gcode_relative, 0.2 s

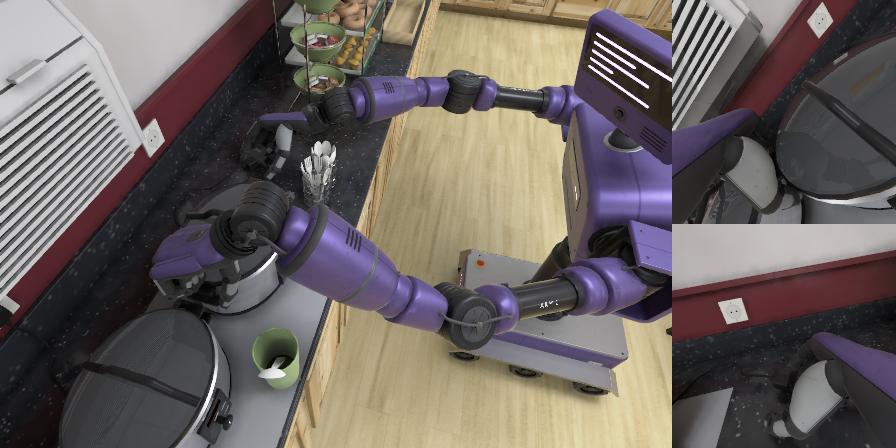R 1180 189 26, 33 62 -71, 90 -44 3, 60, tips 26 23 218, 26 141 219, 11 76 130, -17 71 115, -37 69 104. L 1067 716 133, 6 22 -97, -100 0 -6, 48, tips 27 -30 218, 26 -130 216, 11 -78 110, -17 -75 98, -39 -73 89. Camera 660 1050 925, 17 -60 -78, -96 -28 1

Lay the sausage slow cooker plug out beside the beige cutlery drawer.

T1 G91 G1 X0.0 Y0.0 Z0.0 A0.0 B0.0 C0.0 S60.3
T2 G91 G1 X0.0 Y0.0 Z0.0 A0.0 B0.0 C0.0 S32.9
